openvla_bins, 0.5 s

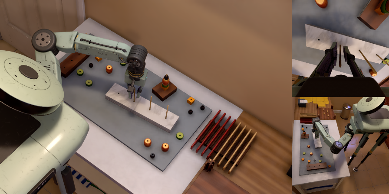R -47 -16 1890, -5 56 82, 96 25 -11, 18. Base. Camera 1649, 6 -56 -82

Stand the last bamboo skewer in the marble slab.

130 112 105 128 128 128 38 128 128 128
